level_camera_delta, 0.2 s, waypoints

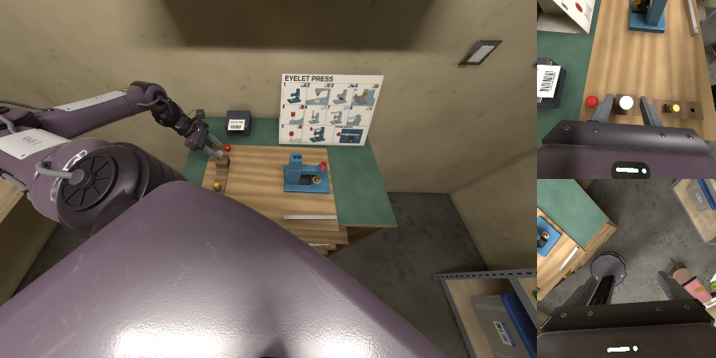R 461 261 18, 0 100 0, 77 0 -64, 110. L -206 561 468, 59 81 -3, -5 0 -100, 48. Base. Head 40 59. Camera 685, 0 86 51, 100 0 0

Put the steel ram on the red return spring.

R500500500500500500500 L500509499499499500500 B500500500
